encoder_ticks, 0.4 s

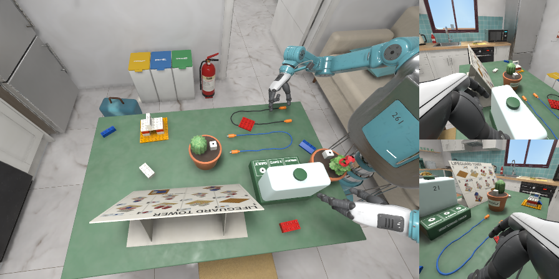R joints 13 43 11 114 76 -77 22, 453 -285 110, -6 61 -79, 99 11 1, 53, tips 15 1 125, 15 93 126, 6 44 74. L joints 63 37 -27 103 71 -79 50, 550 139 256, -8 -65 -76, -99 12 0, 53, tips 15 0 124, 15 -94 125, 6 -43 74. Torso joints 317. Base. Camera 920 178 756, -15 -50 -85, -96 28 1
2200,2536,2178,3349,2917,1167,2295,53,15,1,125,15,93,126,6,44,74,2762,2468,1736,3217,2856,1149,2616,53,15,0,124,15,-94,125,6,-43,74,317,0,0,2048

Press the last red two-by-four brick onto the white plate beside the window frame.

2200,2536,2178,3349,2917,1167,2295,53,16,0,125,15,93,126,6,44,74,2681,2488,1763,3093,2879,1239,2460,54,15,0,124,15,-94,125,6,-44,74,317,0,0,2048
